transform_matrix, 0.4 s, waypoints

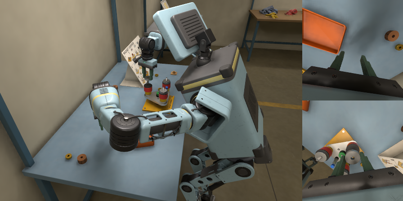R 462 -87 193, 0 0 -100, 97 -26 0, 43. L 494 317 107, 0 0 -100, 75 66 0, 50. Base. Camera -20 932 774, 34 -76 -56, -91 -41 -1
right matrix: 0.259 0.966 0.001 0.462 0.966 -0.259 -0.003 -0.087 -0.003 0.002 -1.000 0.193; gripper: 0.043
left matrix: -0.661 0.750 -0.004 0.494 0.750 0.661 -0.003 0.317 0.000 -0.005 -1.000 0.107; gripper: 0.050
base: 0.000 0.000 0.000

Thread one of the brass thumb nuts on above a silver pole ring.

right matrix: 0.258 0.966 0.001 0.462 0.966 -0.258 -0.003 -0.088 -0.002 0.002 -1.000 0.193; gripper: 0.032
left matrix: -0.757 0.654 0.003 0.576 0.654 0.757 0.007 0.434 0.002 0.008 -1.000 0.068
